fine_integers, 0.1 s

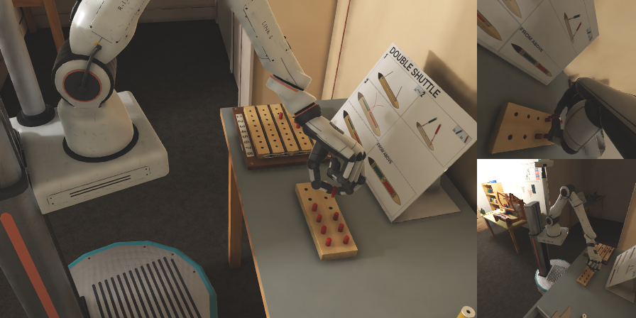R 518 -311 77, -26 -37 -89, 72 -69 7, 0, tips 24 51 154, 26 78 156, 9 64 89, -14 60 80, -31 60 73. Camera -36 -864 834, 35 67 -66, 89 -46 2
51769,-31075,7693,26180,10974,-5703,0,2421,5140,15394,2604,7849,15632,930,6385,8898,-1412,6001,8016,-3127,5975,7256

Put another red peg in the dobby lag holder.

51881,-30457,7972,26229,10918,-5271,43,2543,6198,14880,2808,6767,15085,931,6408,8871,-1431,6151,7949,-3082,5983,7233
